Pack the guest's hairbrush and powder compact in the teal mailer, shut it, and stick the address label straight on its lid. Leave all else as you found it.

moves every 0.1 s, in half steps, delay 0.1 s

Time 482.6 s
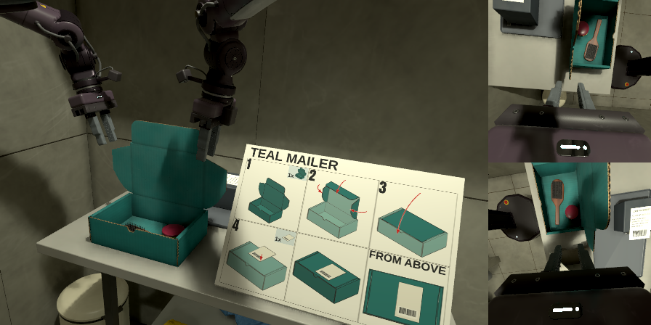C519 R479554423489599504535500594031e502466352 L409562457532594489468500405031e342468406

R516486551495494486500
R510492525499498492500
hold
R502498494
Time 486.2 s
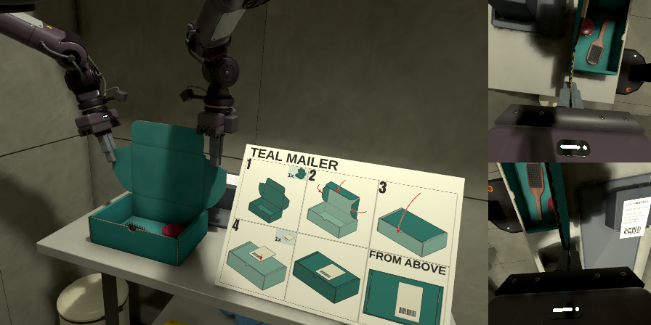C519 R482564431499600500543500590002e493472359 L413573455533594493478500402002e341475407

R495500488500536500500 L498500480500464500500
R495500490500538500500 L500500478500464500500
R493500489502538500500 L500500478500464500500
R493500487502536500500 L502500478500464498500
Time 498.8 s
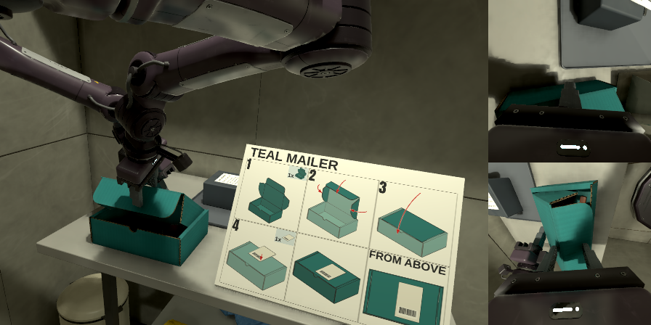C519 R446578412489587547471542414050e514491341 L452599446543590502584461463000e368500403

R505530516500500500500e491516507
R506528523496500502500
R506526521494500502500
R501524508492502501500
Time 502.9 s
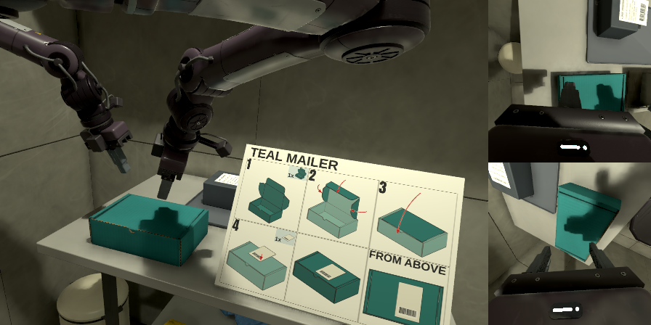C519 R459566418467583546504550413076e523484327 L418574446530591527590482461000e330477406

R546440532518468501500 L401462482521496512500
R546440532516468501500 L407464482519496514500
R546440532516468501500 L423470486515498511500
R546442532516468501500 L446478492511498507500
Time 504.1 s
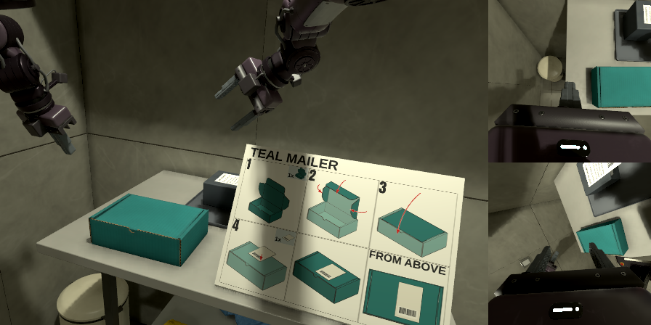C519 R487532437435566537549574454076e519472332 L392564442519587546593500462000e312471398

hold
hold
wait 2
B504499500
B512497500
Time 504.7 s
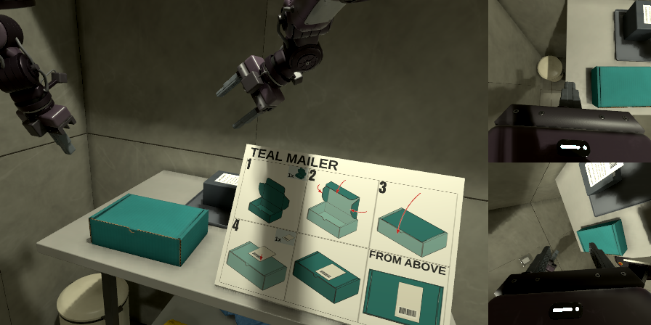C519 R487532438434566537549574455076e519472333 L392564442519587546593500462000e312471398

B521495500
B528493500
R506504504 B534492500
L502500500 B538491500
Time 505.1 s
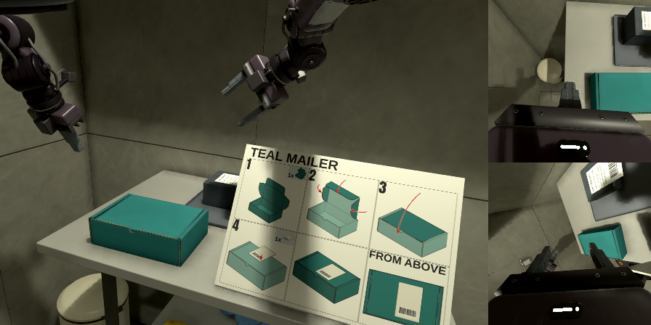C519 R493532446434566537549574455076e525472344 L398564451519587546593500462000e319472409

B541491500
B541490500
B540490500
B537491501
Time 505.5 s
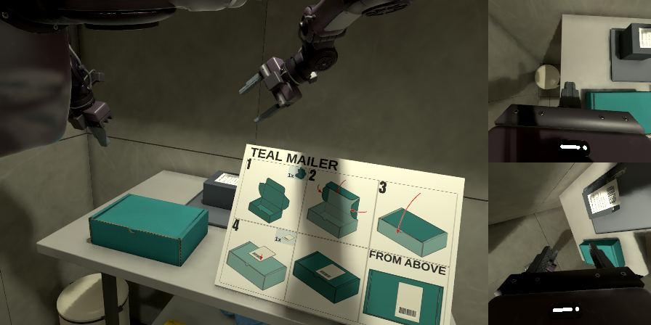C519 R502532460434566537549574455076e533472356 L407564465519587546593500462000e326471421

B533493500
B527494500
B520495500
B512497500
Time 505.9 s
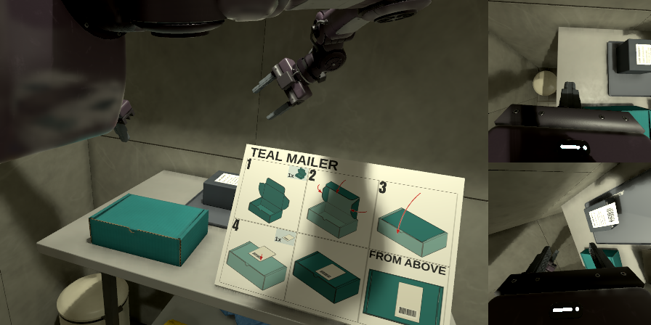C519 R511532475434566537549574455076e543472370 L416564479519587546593500462000e335471435

hold
hold
R494496496
hold
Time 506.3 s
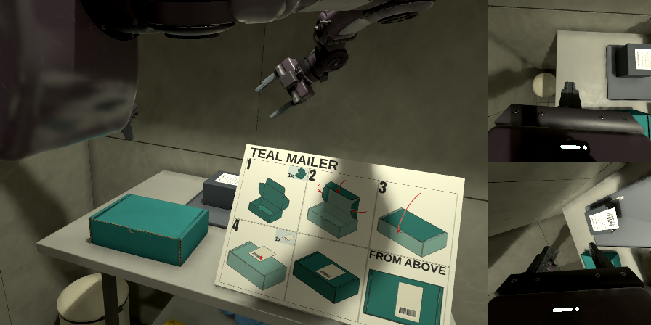C519 R511531475434566537549575455076e543472371 L416564480519587546593500462000e336471436

hold
hold
hold
hold
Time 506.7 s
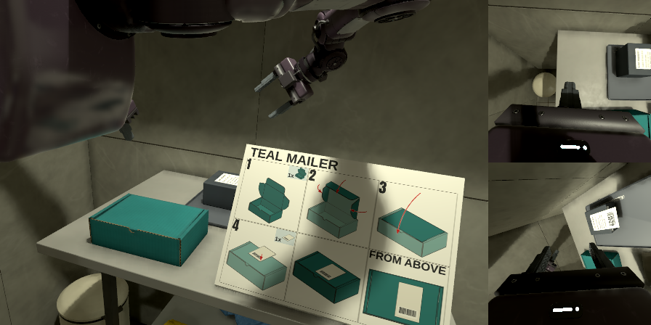C519 R511532476434566537549574455076e543472372 L416564480519587546593500462000e336472436

hold
hold
R498522498502496500500
R498548500504492500500
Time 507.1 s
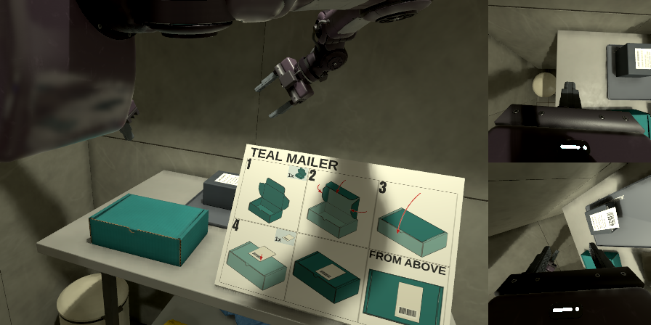C519 R511532476434566537549574455076e543472371 L416564480519587546593500462000e336471436

R498568498506490500500
R496580498508488501500
R496586496508486501500
R498588496508486501500
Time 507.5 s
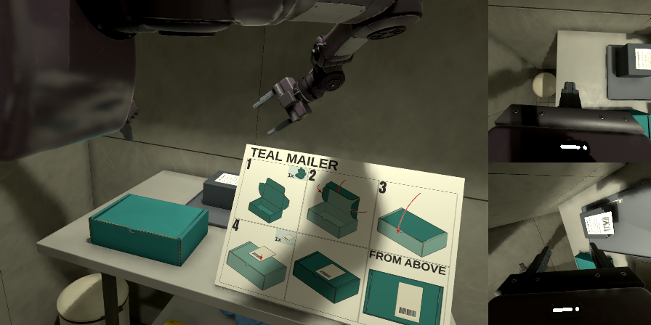C519 R511549476431564534553577463076e540481377 L416564480519587546593500462000e336471436

R498588498508486501500
R496588498506486500500
R496584498506488500500
R498578498508488501500
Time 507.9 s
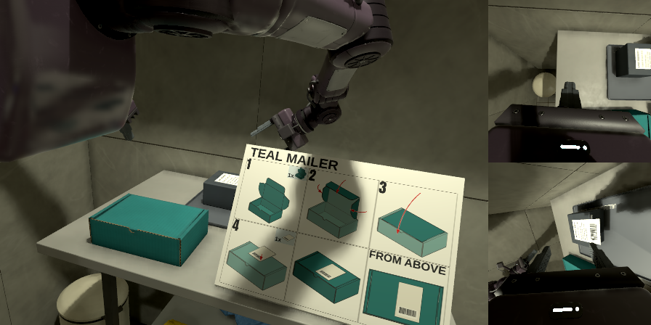C519 R511569476427562529556579473076e533493385 L416564480519587546593500462000e336471436

R498562496506490500500
R496544496504494500500
R498520496
hold
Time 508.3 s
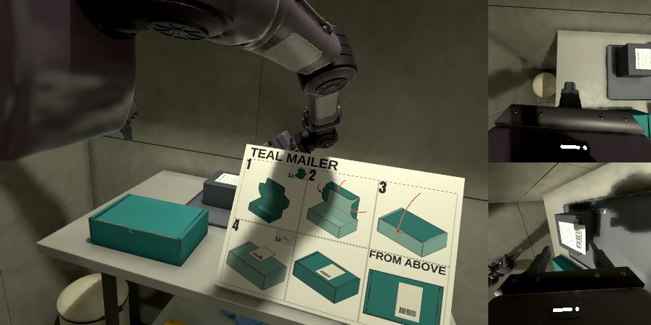C519 R511581476424560526557580480076e526501389 L416564480519587546593500462000e336471436

hold
hold
hold
hold
L500500498
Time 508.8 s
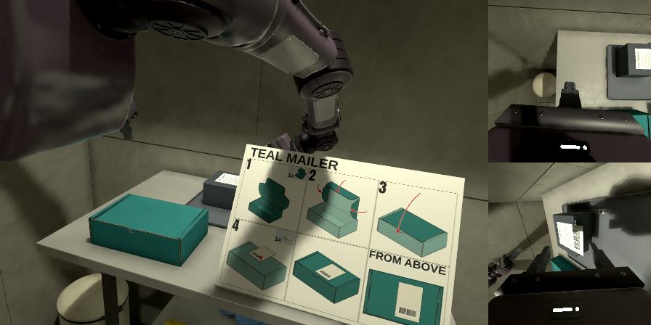C519 R511582476424560526557580480076e526502389 L416564480519587546593500462000e336471436

R498494494 L502498498
hold
hold
hold
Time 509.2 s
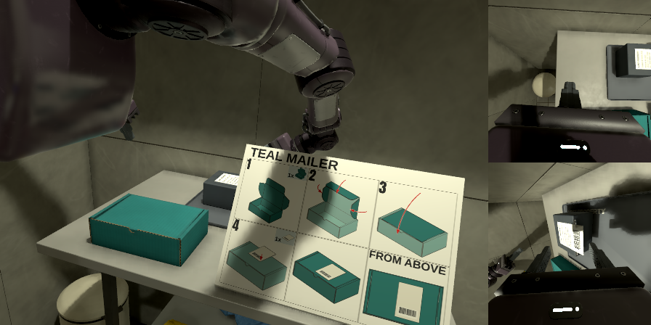C519 R511581476425560526557580480076e526501389 L417564480519587546593500462000e336471437

R480510498
R468522501
R468522503
R474516504500500498500
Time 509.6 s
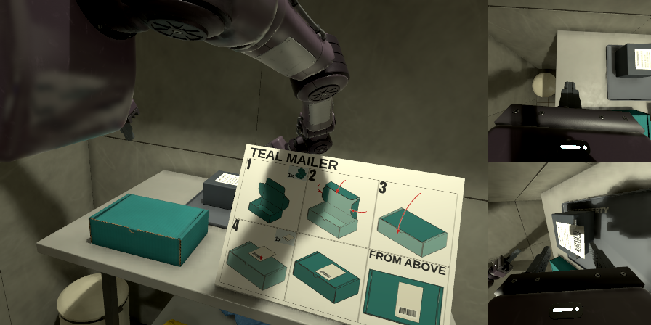C519 R506585477424560526557580480076e524504390 L417564480519587546593500462000e336471437

R474516502
R478514502
R486506501502500500500
R496500496
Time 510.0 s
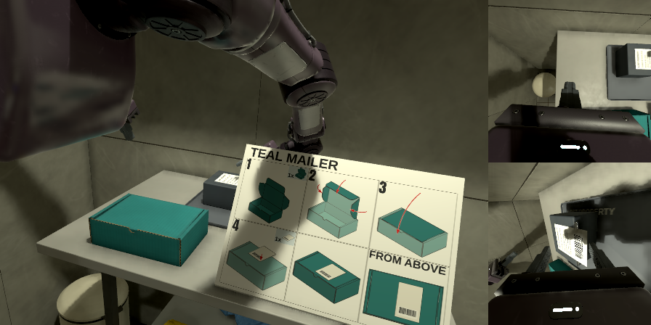C519 R502589479425560526557580481076e520506392 L417564480519587546593500462000e336471437

hold
R498498494500500500460
R498496494500500500460
R498496494500500500460
R498496496
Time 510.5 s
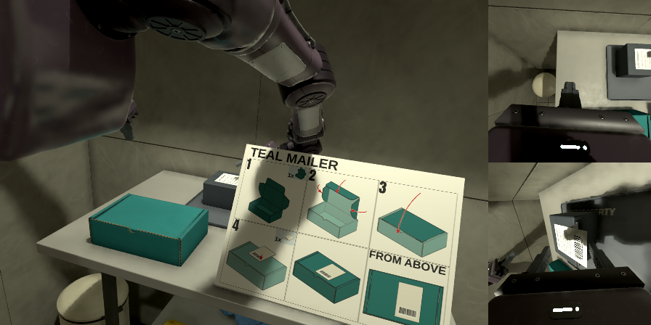C519 R502589479425560526557580481076e521506391 L417564480519587546593500462000e336471437

R496498496500500500460
R494496496500500500460
R498496494500500500460
R500496494500500500467
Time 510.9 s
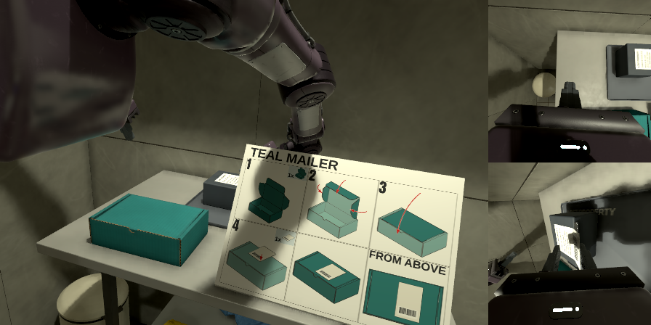C519 R502589479425560526557580480026e521506392 L417564480519587546593500462000e336471437

R498498494
hold
R494492496
R498468496500502500500
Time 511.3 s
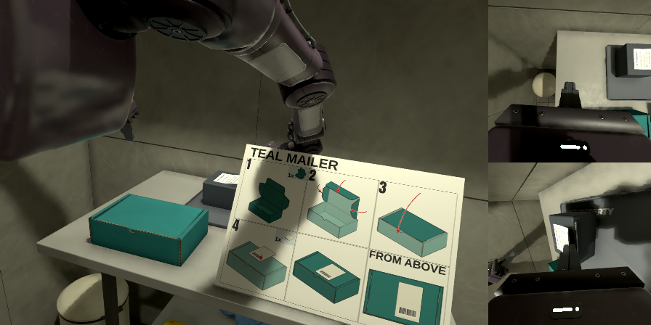C519 R502589479425560526557580480000e521506392 L417564480519587546593500462000e336471437

R498438496500506500500
R500410496500512500500
R500396494498518500500 L500498496
R498390494498524498500
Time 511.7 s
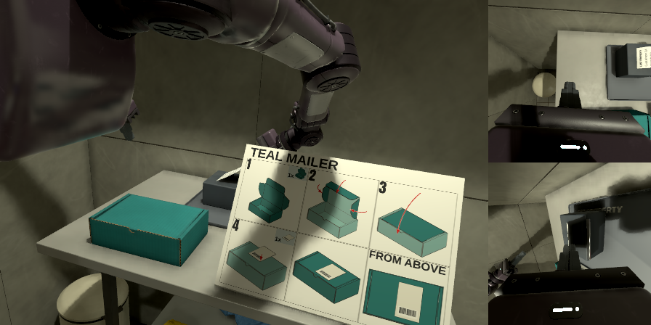C519 R502574479427561531556580476000e535493383 L417564480519587546593500462000e336471436

R496390496498528498500
R496390496496530500500
R496390496496532500500
R496394496498534500500e526464454
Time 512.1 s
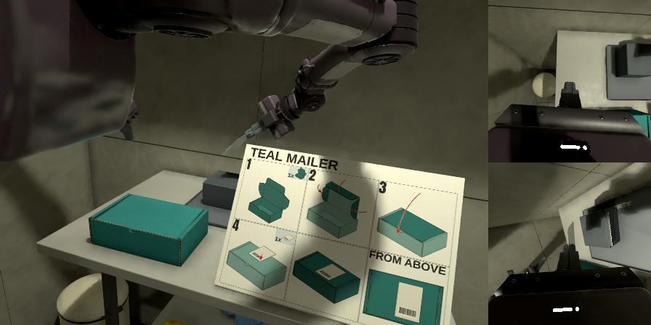C519 R502549478436562545550578462000e545484368 L417564480519587546593500462000e336472437

R495400494498534500500
R491416487496534500500
R490436481496536498500
R488460479496536498500
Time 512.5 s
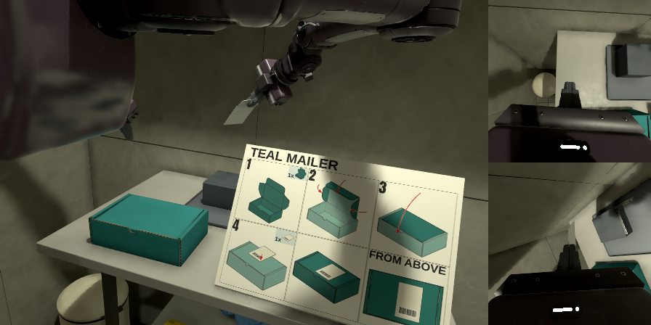C519 R501529476451564559538577448000e549478359 L417564480519587546593500462000e336471437

R484480475496536498500 L502500498
R481504468496536498500 L525504494494504496500
R479522464498538500500 L551510492489508493500
R479536462498538500500 L575516490485512491500
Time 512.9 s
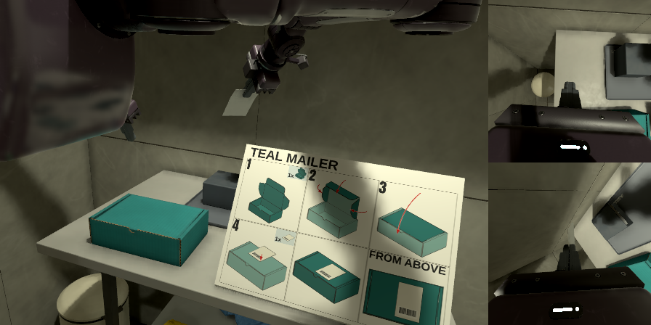C519 R497526471468566568525575439000e550478355 L419565480521587544592498461000e338472437

R479544460496536498500e497506514 L593518486483514487500
R477548458496536498500e494500526 L598518484481514484500
R475546458496538498500e489508537 L598518484479514484500
R475544456496538498500e484510549 L595518486479516484500
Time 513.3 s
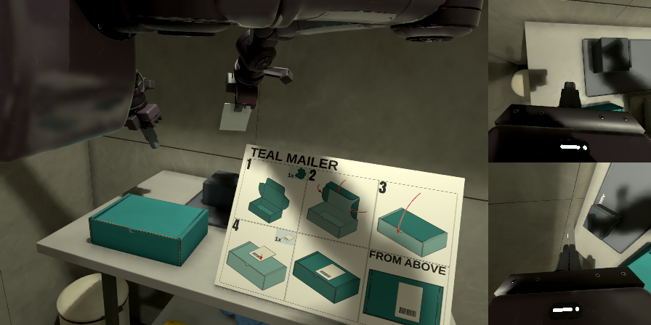C519 R493536463489568573507573432000e550479356 L439569477532590529587484453000e349475442

R474546456496538498500 L595518486481516484500
R475546458496536498500 L594518484481514486500
R477542460496534498500 L588514485481514486500
R481534464496530498500 L569512488485512489500
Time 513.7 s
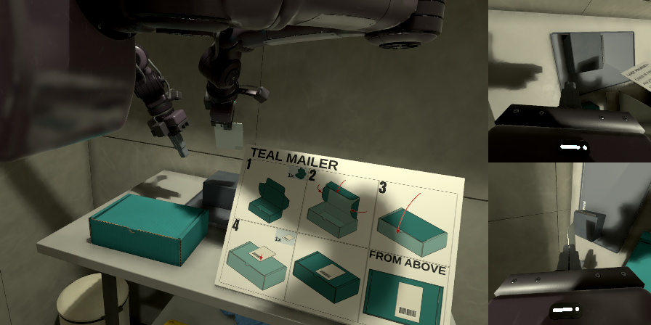C519 R487547453513570570486571431000e543483373 L463574474545589508578466447000e367483446

R486524475498522498500e457500561 L547508492491506491500e542514503
R491512485e475494532 L525502494496504496500
R496502494498504500500e491496511
hold
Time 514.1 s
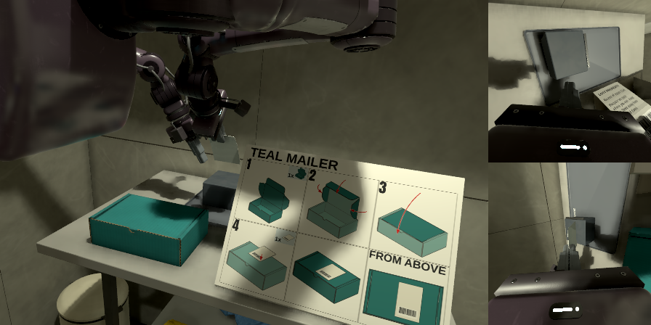C519 R485552449523570567478571433000e537482381 L472576472550587500573458446000e373485446

hold
R498498498
hold
hold
L496498500
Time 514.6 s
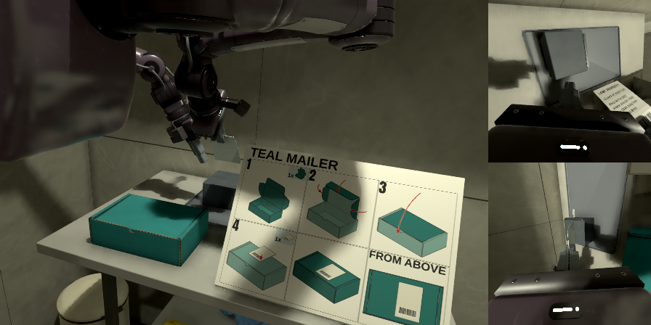C519 R485552448523571566477570433000e537482381 L472576472550587500573459446000e373485446

hold
hold
hold
B497502500
B489508501
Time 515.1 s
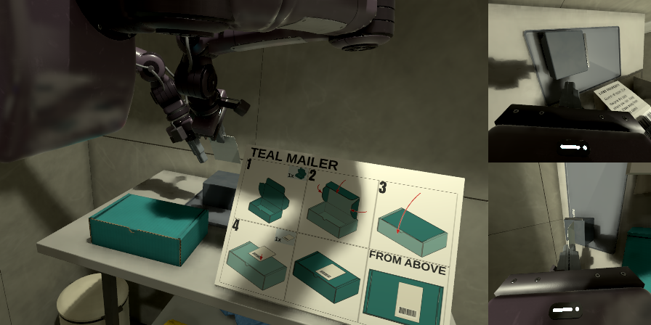C519 R485552448523571567477570433000e537482381 L472576472550587500573459446000e373485446

L496498496 B477517503
B466525504
R485492491502500498500 B458531505
B455533506
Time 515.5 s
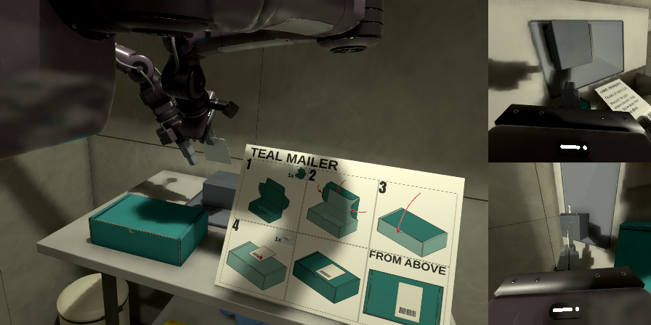C519 R473552441522571567478570432000e522482373 L459576465549587501574459446000e356484436

B455533506
B460530505
B467524503
R506502503 B477516502
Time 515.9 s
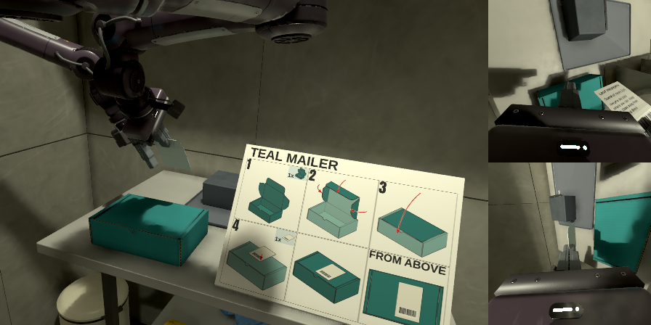C519 R452551429522570568479571433000e507482364 L438575452550587502574458447000e341485425

B489508502
hold
hold
hold
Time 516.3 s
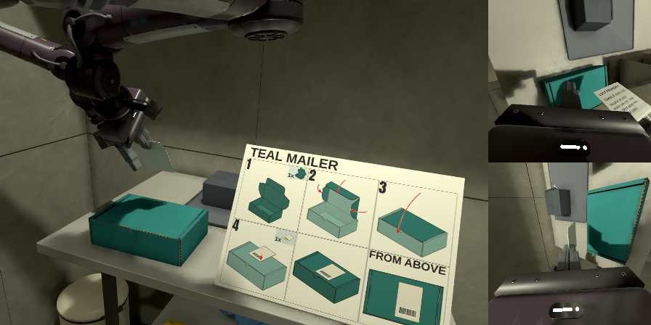C519 R445552425521571568479571432000e500482359 L431576449550587502574458448000e334485420

hold
hold
hold
hold
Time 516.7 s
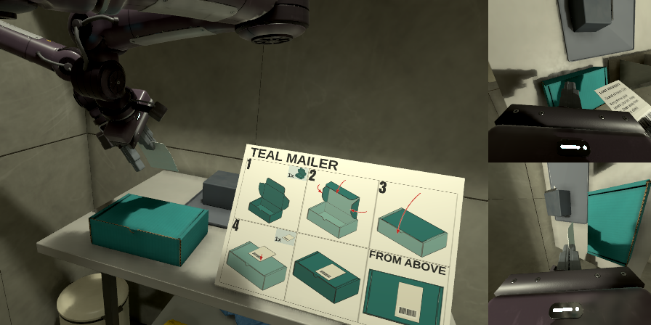C519 R446552425521571568479571432000e500482360 L432576449550587502575459448000e334485420

hold
hold
R500526500
R498554500
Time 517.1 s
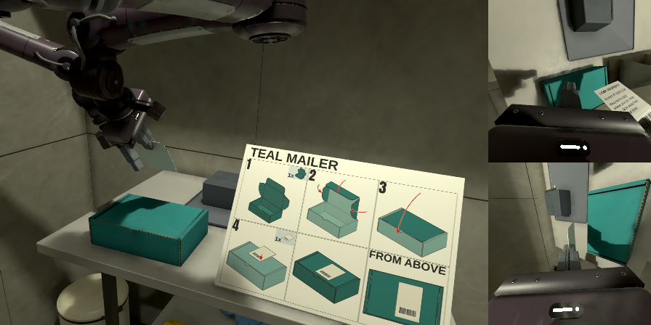C519 R446553426521571568479571432000e500484360 L432576449549587502575459448000e334485420

R498572502
R500578504e500526498 L500498496
R500564498 L517508488
R497546492 L537520478
